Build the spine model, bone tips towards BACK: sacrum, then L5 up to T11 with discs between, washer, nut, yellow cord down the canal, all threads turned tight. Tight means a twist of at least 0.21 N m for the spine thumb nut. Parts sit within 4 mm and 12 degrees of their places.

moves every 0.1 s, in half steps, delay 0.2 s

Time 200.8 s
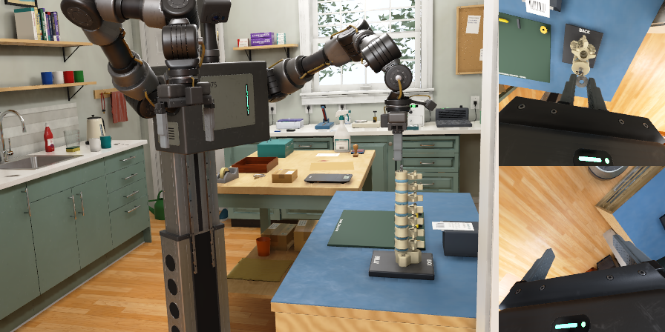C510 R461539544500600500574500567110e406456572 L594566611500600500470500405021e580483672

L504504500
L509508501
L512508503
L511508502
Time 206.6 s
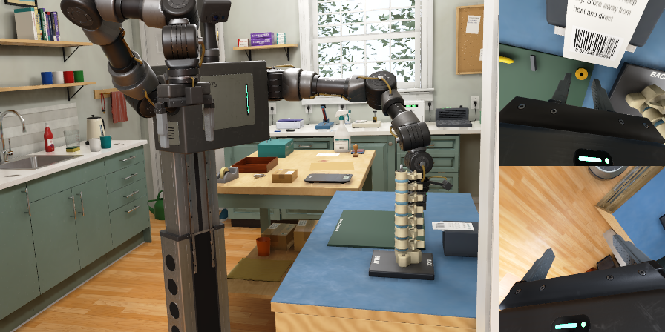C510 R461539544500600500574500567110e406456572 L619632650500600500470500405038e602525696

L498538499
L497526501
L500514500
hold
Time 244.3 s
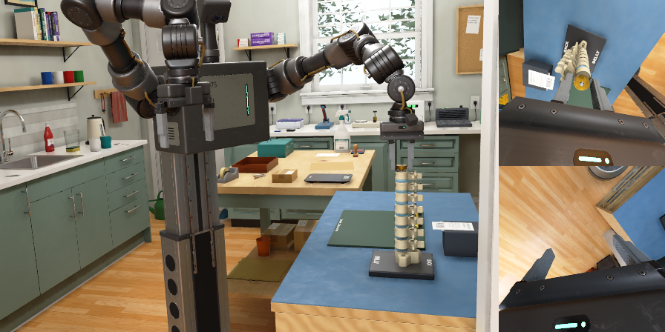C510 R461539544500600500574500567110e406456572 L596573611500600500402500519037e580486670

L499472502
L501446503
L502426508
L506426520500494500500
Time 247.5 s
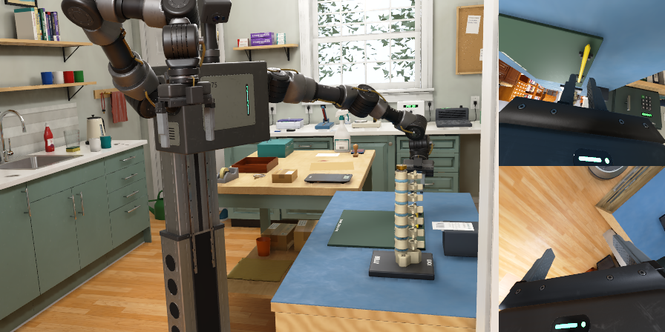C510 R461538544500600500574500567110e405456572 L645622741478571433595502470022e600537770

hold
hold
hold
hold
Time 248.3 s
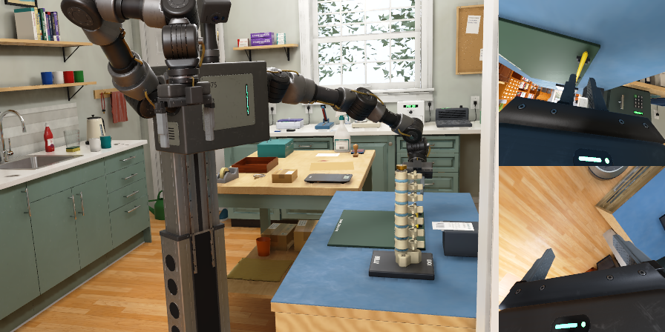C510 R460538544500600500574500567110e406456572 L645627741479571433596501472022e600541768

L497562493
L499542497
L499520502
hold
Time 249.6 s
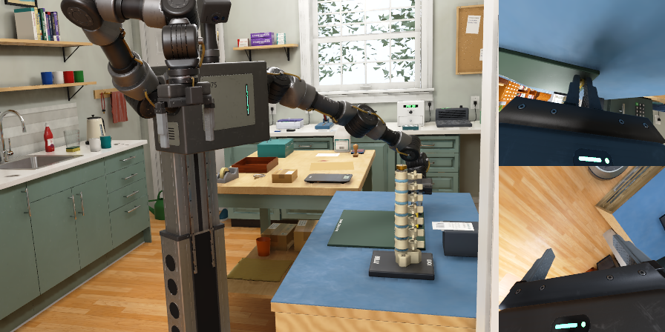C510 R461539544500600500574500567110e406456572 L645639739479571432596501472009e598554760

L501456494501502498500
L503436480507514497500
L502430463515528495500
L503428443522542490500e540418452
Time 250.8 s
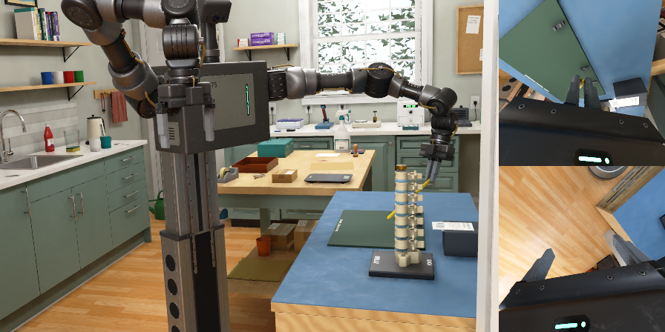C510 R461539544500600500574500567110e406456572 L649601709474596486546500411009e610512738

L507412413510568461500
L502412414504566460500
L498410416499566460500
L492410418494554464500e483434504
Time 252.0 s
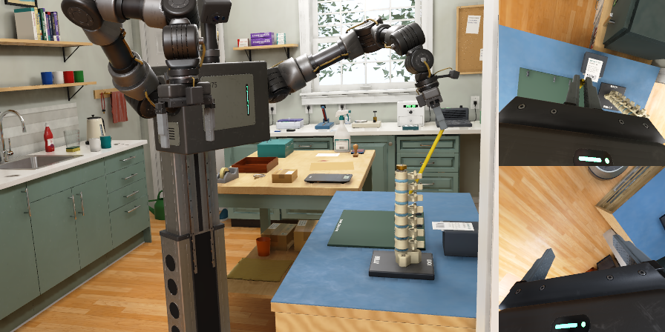C510 R461539544500600500574500567110e406456572 L640548659537592489473500404009e600473724

L444406420491500476500e453442443
L445406419493500474500e436430437
L444404420493500474500e426428433
L442404419494500475500e423434431
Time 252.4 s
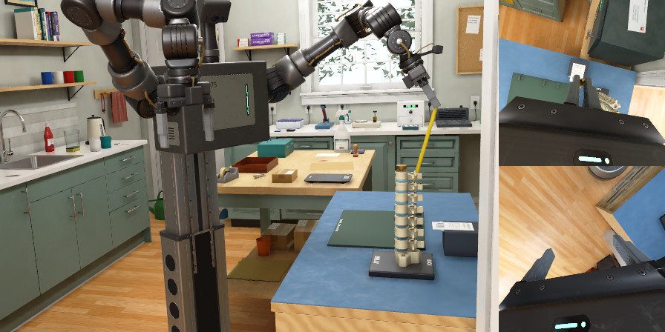C510 R461539544500600500574500567110e406457572 L630530643551584484473499404009e590461713

L442404419493500477500e419442433
L442418419495500478500e418454430
L444436420494500482500e412460429
L444462420496500488500e419474429
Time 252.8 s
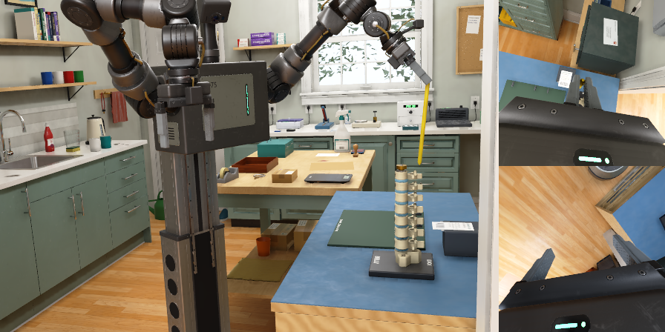C510 R460539544500600500574500567110e406456572 L618512628564574481472499404009e574449700

L444480423e431490429
L450502433
L462518448
L479530470
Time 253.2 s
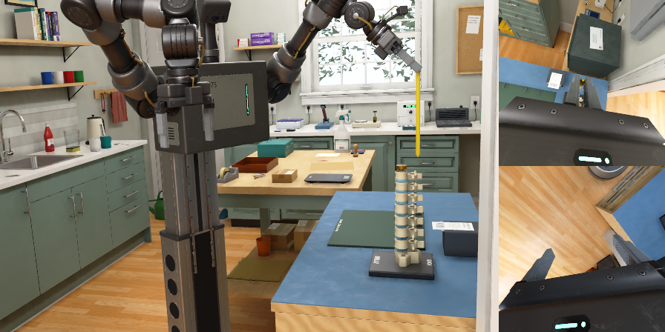C510 R460539544500600500574500567110e406456572 L607507613568571480473499404009e561446686

L493538489
L500530500
L501516503
hold
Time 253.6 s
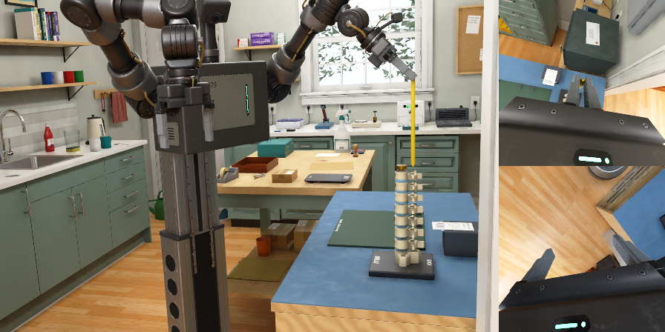C510 R460539544500600500574500567110e406456572 L604513609568570480473499404009e559449682

hold
hold
hold
L502502501
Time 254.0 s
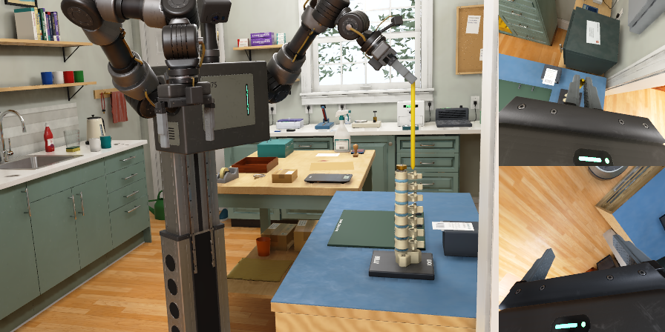C510 R461539544500600500574500567110e406456572 L604514609568571480472499404009e560450681

L501504506
L500508507
L499510506
L498512503
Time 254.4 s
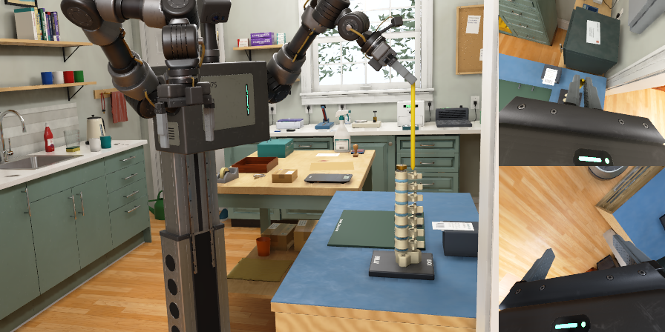C510 R461539544500600500574500567110e406456572 L604514609568571480472499404009e561450682

L499512502
L500512500
L500512500
L500512500
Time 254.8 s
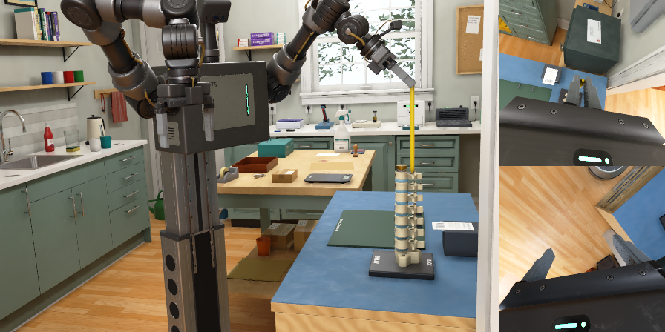C510 R461539544500600500574500567110e406456572 L604517610568571480472499404009e562450682

L499512502
L499510502
hold
L500502500
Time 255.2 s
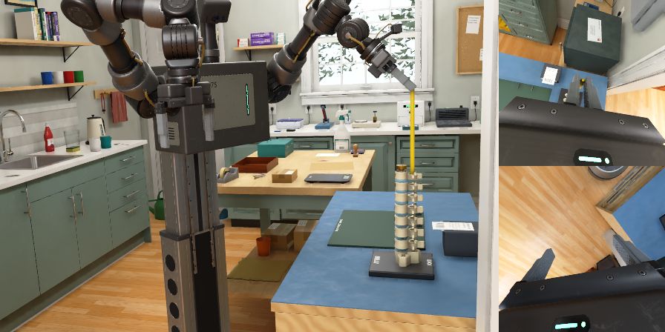C510 R461539544500600500574500567110e406456572 L604519610568571480472499404009e562451681

hold
hold
L500520500
L500540500
L500562500
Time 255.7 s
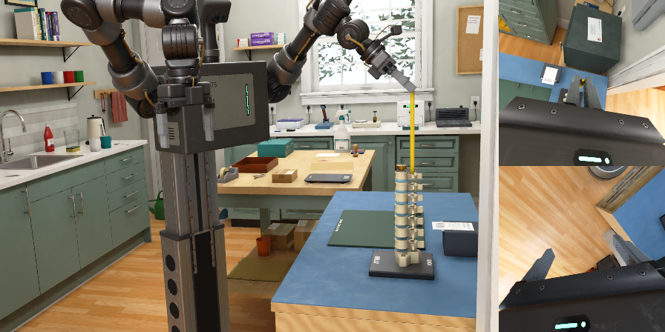C510 R461539544500600500574500567110e406456572 L604520610568571480472499404009e563452681

L503572499e513530480
L502580501
L500580500
L500578500
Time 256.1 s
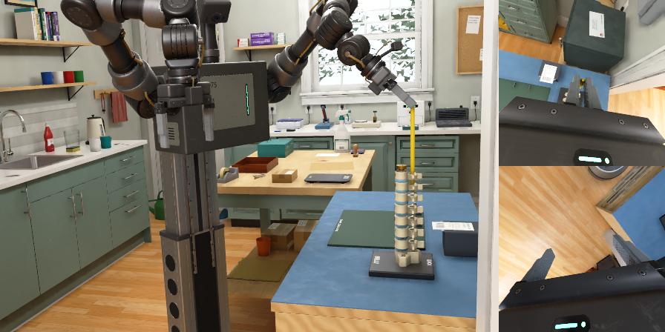C510 R461539544500600500574500567110e406457572 L604534610568571480472499404009e566458677

L500580500
L500580500
L500580500
L500580500e508546472
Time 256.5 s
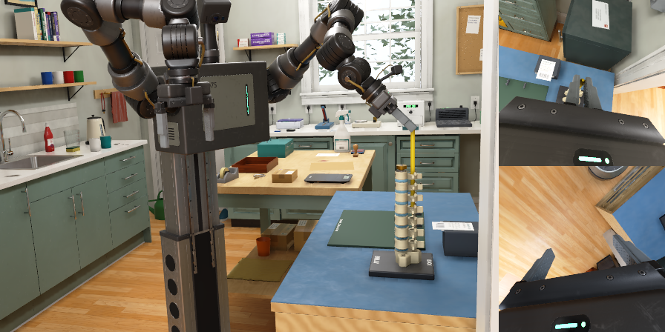C510 R461539544500600500574500567110e406457572 L604549609568571480472499404009e569467672

L498578499
L498570499
L500562500e515550483
L500546500e518544490
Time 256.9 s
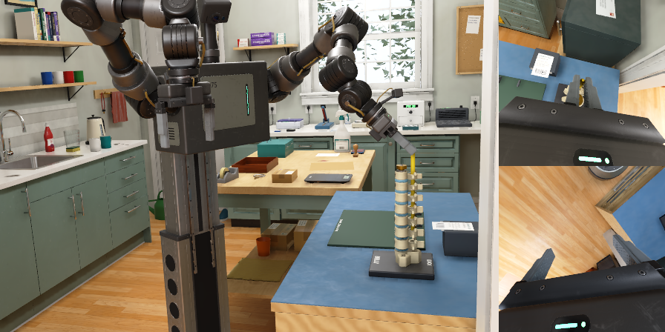C510 R461539544500600500574500567110e406456572 L604563609568571480472499404009e570473668

L501530503500500500510e517532496
L501514503500500500507e510518499
hold
hold
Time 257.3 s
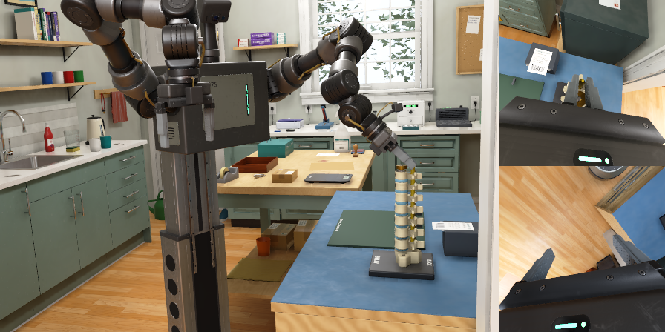C510 R461539544500600500574500567110e406456572 L604571609568571480472499404019e573482666

hold
hold
hold
hold
hold
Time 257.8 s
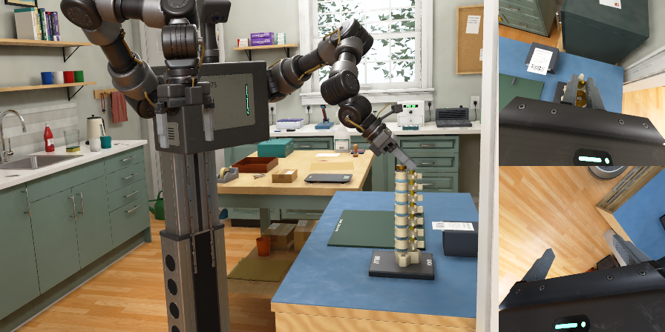C510 R461539544500600500574500567110e406456572 L604571609568571480472499404016e574483666

hold
L483482504
L469464509500500500533
L457438513
L454420514
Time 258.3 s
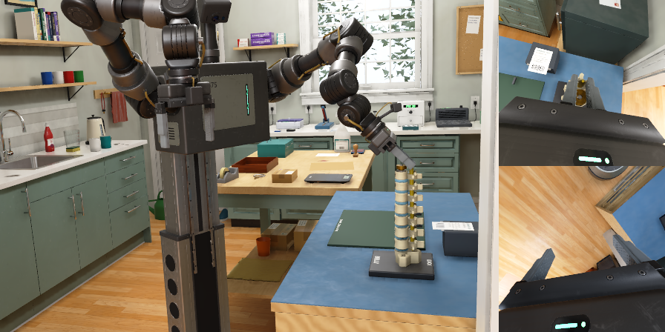C510 R461539544500600500574500567110e406456572 L601568610568571480472499404016e573480666

L458396511e456410522
L465386511e446400530
L476398509
L482428506
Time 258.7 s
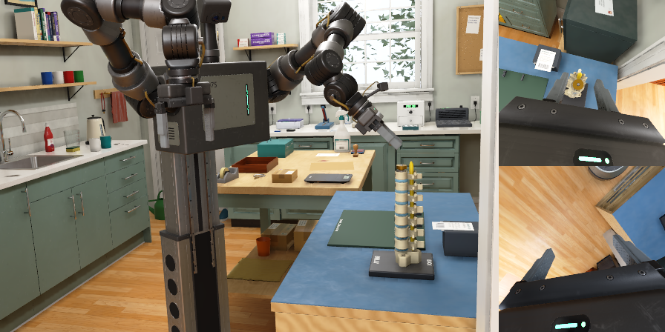C510 R461539544500600500574500567110e406456572 L594550612568570479472499404049e565465670

L493462503
hold
hold
hold
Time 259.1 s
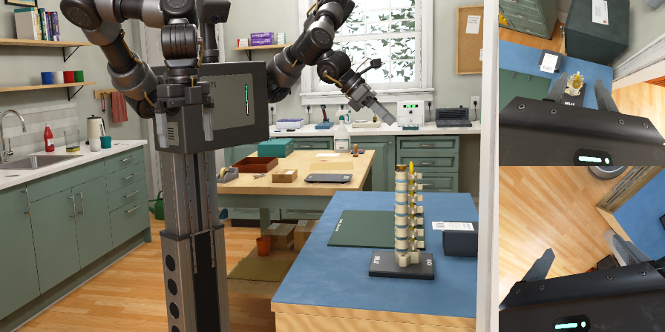C510 R460539544500600500574500567110e406456572 L591540613568571480472499404049e562458674

hold
hold
hold
hold
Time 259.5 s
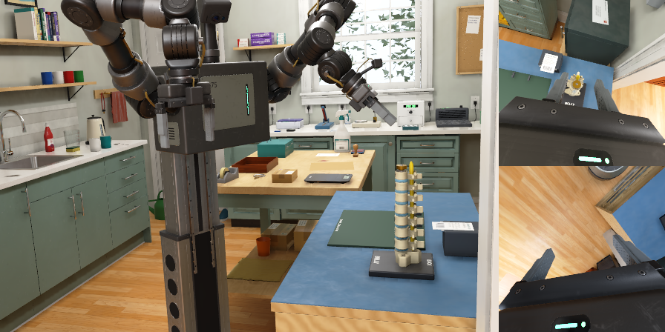C510 R461539544500600500574500567110e406456572 L591540613568571480472499404049e562458674

hold
hold
hold
hold
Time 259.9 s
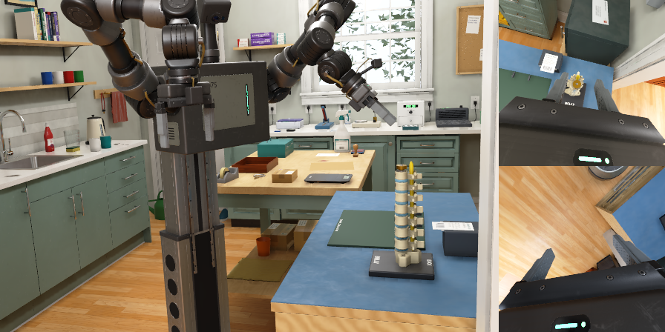C510 R461539544500600500574500567110e406456572 L591541613568571480472499404049e562458674

hold
hold
hold
hold
hold
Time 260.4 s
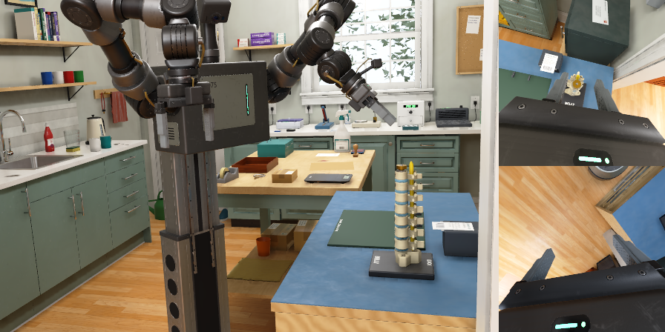C510 R461539544500600500574500567110e406456572 L591541613568571480472499404049e562458674

hold
hold
hold
hold
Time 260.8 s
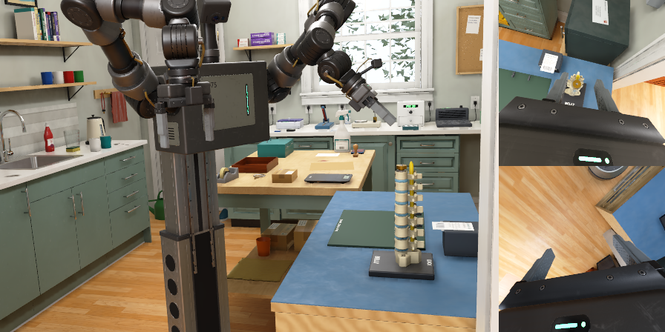C510 R461539544500600500574500567110e406456572 L591541613568571480472499404049e562458674

done
